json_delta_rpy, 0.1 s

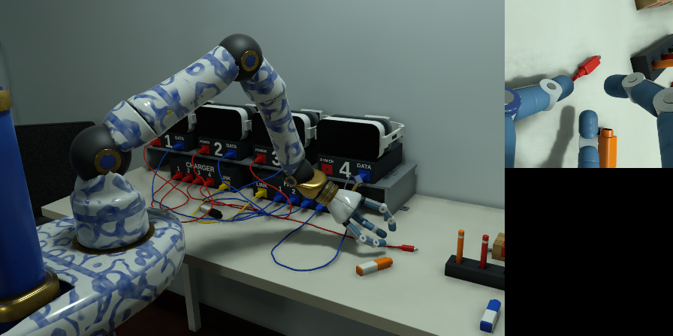R 543 -367 42, 26 -77 -58, -72 -55 42, 31, tips 0 -23 146, 20 12 147, -20 11 147. Base. Camera -521 -792 612, 75 57 -33, 58 -81 -6

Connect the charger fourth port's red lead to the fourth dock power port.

{"arm": {"position": {"x": 4.6, "y": -10.4, "z": -1.6}, "rotation": {"roll": 0.0, "pitch": 0.0, "yaw": -0.2}}}
